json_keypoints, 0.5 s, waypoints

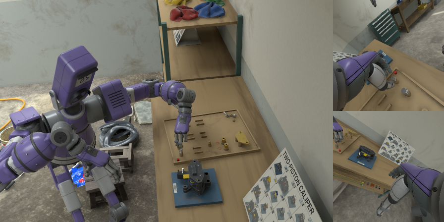R 481 -55 1089, 0 1 -100, 67 74 1, 96, tips 15 -12 123, 21 106 124, 4 106 125, -13 107 122. L 313 401 901, 5 -5 -100, -69 72 -7, 24, tips 15 -27 125, 23 -66 125, 6 -66 125, -10 -40 66. Base. Camera 1479 -371 2014, -71 43 -55, 56 83 -7
{"right": {"points": [481.3, -55.3, 1209.2, 442.3, -97.4, 1088.9, 520.4, -11.6, 1089.5], "thumb": [15.0, -12.0, 123.1], "index": [21.1, 105.6, 124.2], "middle": [4.0, 106.3, 125.3], "ring": [-12.5, 106.7, 121.6]}, "left": {"points": [307.8, 406.4, 1021.0, 298.0, 416.7, 899.8, 328.6, 384.7, 902.8], "thumb": [15.1, -26.9, 124.5], "index": [23.4, -66.2, 125.0], "middle": [6.2, -66.5, 125.3], "ring": [-10.0, -40.2, 65.8]}, "base": [0.0, 0.0, 0.000]}

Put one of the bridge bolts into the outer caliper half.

{"right": {"points": [481.5, -55.8, 1209.1, 442.4, -97.9, 1088.8, 520.6, -12.1, 1089.4]}, "left": {"points": [314.6, 401.7, 1011.0, 304.3, 412.5, 889.9, 335.5, 380.0, 892.7], "thumb": [14.7, -26.2, 124.4], "index": [23.4, -66.4, 125.0], "middle": [6.1, -66.7, 125.3], "ring": [-9.8, -40.2, 65.3]}, "base": [0.0, -0.2, -0.001]}
